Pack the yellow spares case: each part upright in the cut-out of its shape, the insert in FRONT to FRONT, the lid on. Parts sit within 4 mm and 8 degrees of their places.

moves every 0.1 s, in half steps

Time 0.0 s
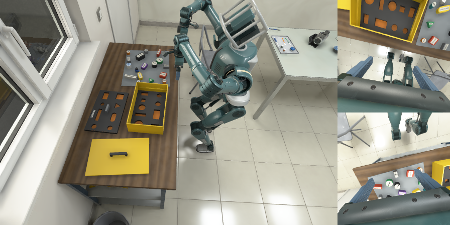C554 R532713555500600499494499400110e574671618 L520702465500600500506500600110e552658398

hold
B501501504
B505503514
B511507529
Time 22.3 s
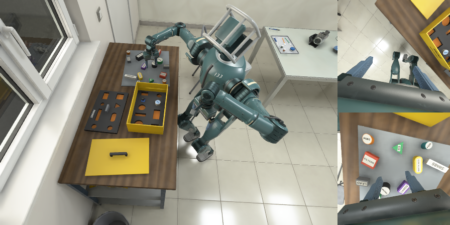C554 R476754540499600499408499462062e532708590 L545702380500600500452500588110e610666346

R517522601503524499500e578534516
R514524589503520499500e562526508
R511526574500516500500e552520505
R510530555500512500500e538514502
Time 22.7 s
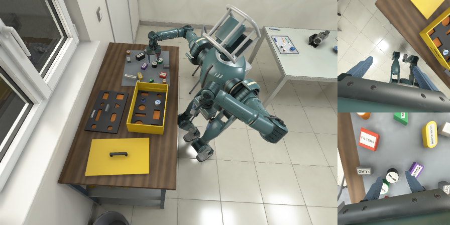C554 R479759560500600500403500476062e547714593 L545702380500600500452500588110e610666346

R505532534500508500500e522508500
R501530514e507502499
R501522503e503502499 L500500500
R500510500
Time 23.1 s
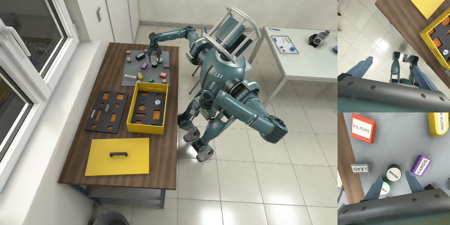C554 R480765564500600500402500480062e550715593 L545702380500600500452500588110e610666346

hold
hold
hold
R500512500503502499500
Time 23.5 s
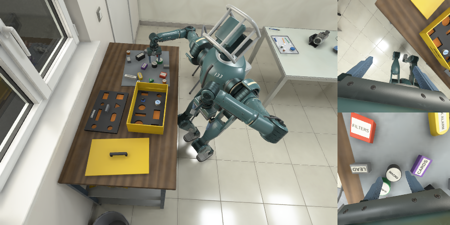C554 R480766564500600500402500480062e550715593 L545702380500600500452500588110e610666346

R500522500
R500528500
R500526500
R500520500
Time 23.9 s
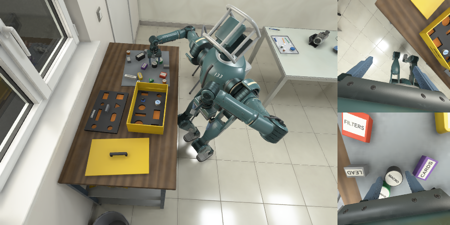C554 R480771564500600501402500480062e550714593 L545702380500600500452500588110e610666346

R500510500500500500495
R500504500
R500504500
R500502500500500500495
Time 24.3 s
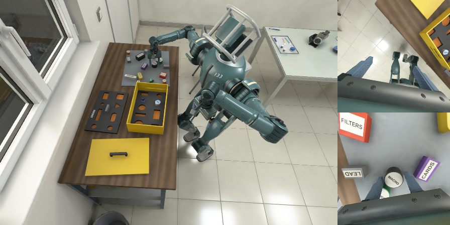C554 R480773564500600501402501480053e550714593 L545702380500600500452500588110e610666346

hold
R500500500500500500495
R500500500
R500500500500500500495
